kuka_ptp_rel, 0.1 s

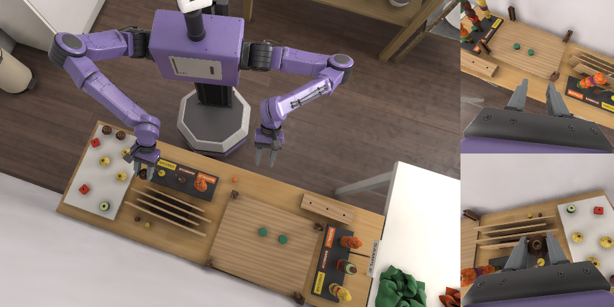R joints 143 28 49 112 -75 -73 -68, 568 -138 214, 65 -15 -74, -23 -97 0, 38. L joints 152 85 53 135 52 92 23, 473 301 249, 67 0 -74, 0 -100 0, 39. Torso joints 699. Base. Camera 701 207 1303, -23 -3 -97, -12 99 0

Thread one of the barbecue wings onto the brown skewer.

R: PTP_REL {A1 -0.37, A2 -3.41, A3 1.38, A4 -1.83, A5 1.76, A6 -0.44, A7 1.29}
R: GRIP(34.6)
L: PTP_REL {A1 0.03, A2 -0.04, A3 0.03, A4 -0.03, A5 0.05, A6 0.03, A7 -0.02}
